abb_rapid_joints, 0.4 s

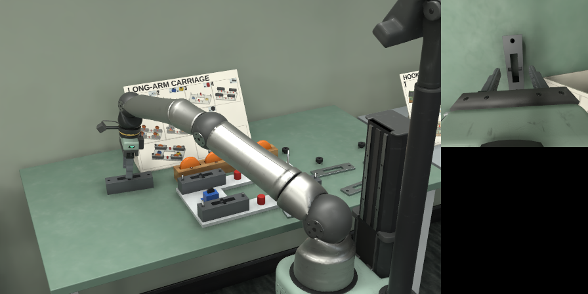R joints 64 66 -11 35 18 77 116, 347 -671 70, 14 -2 -99, -14 -99 0, 62. Torso joints 465. Base. Camera 704 950 959, -35 -82 -45, -92 40 -3
MoveAbsJ [64.3,65.8,-11.1,34.7,17.7,76.6,116.1], vmax, fine, tool0;
g_MoveTo 61.9;
Set_torso [465.0];
Set_base [0.0,0.0,0.0];

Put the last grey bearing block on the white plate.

MoveAbsJ [64.1,66.7,-11.0,37.6,18.0,72.9,115.3], vmax, fine, tool0;
Set_base [0.1,0.0,0.0];
